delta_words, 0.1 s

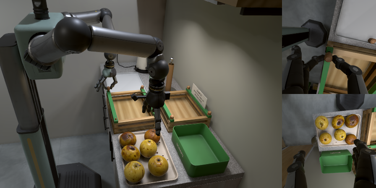R 79 561 705, 0 100 0, -21 0 98, 126, tips 0 -75 145, 23 74 147, 0 74 147, -23 74 147. L -182 732 1252, -6 100 -5, 93 8 36, 15, tips 0 16 144, 23 -83 143, 0 -17 146, -23 -78 145. Base. Camera 863, 3 53 85, 100 -5 0

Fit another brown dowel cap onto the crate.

R right 0 L down 6 tipaway 0 close 14t500477488i500495496m500536479r500500500 B500500500
